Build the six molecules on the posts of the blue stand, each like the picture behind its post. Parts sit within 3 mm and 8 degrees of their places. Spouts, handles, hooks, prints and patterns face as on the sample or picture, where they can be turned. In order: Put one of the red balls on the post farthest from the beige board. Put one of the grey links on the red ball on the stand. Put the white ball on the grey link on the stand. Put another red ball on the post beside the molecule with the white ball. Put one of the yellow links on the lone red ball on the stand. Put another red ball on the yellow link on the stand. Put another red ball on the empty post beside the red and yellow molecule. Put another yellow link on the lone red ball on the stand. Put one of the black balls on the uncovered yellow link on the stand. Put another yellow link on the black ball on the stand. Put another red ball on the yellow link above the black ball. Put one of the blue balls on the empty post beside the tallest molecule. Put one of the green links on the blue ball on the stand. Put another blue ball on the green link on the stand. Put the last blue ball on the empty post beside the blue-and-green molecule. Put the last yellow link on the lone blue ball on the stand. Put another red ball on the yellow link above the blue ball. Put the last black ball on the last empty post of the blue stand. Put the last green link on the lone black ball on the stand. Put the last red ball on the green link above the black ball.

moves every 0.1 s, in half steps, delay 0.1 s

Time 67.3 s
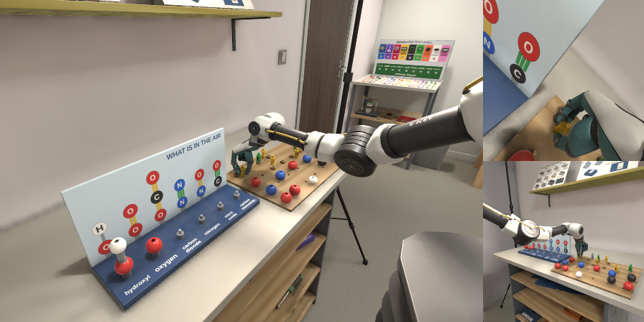C528 R496619463500600500412500548015t515532624i524562625m506562625r490540566l479539559e567565390

Rt500502499i500498499m500498499
Rt501511496i499496498m500496498r500500498l500500498
Rt502519493i498493497m500493496r500500497
Rt502519493i498492497m500492496l501500497
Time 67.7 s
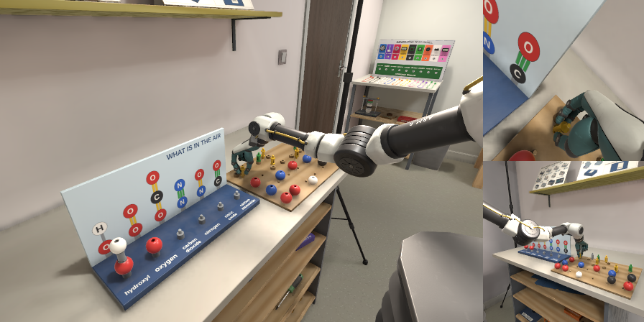C528 R496619463500600500412500548012t515533623i524560625m506561625r490540565l478539558e567565390

R502488496i499491497m499491496r500500497
R502476496r500500497l501501498
R504466492l501501498
R509462480i498491497r500500497l500500498
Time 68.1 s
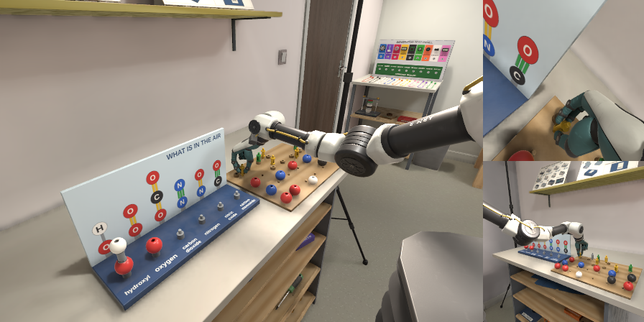C528 R496617463500600500412500548011t515535623i524560625m506561624r490540561l479540555e568565390

R514462457501498502500l500500498
R517464429500494500500
R511466406500490500500r500501498l500501498
R498470388498484501500
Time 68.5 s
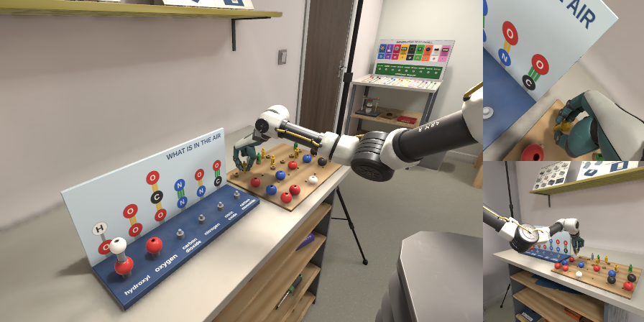C528 R499610454500600501411500546011t515535623i524560625m506561624r490540559l479540553e578569390

R483472382498480501500
R466474380497478500500r500501498l500501499
R450476386499476498500
R438478390500472500500
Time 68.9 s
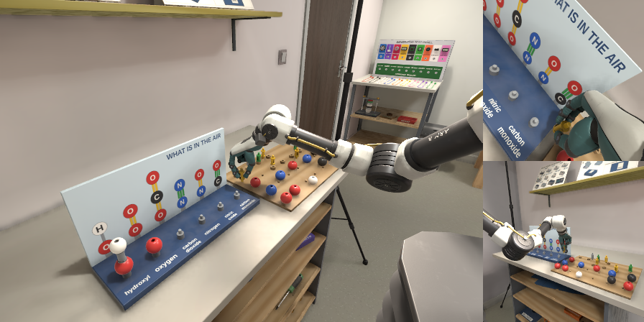C528 R495605432500600500406500534011t515535623i524560625m506561624r490541557l478541552e586575386

R432480395500470500500t501517494r500502499
R427482399500470500500
R424484402499470498500
R421486404497472500500
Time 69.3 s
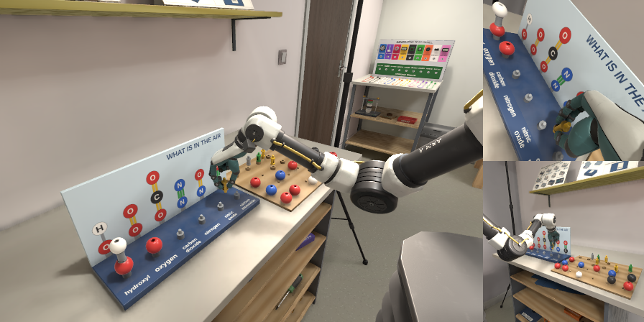C528 R482602413500600501401500515011t515535623i524560625m505561624r490543556l478542551e573581375

R418488404498472501500
R417490405500472500500
R417490405500474500500
R419490408501476502500
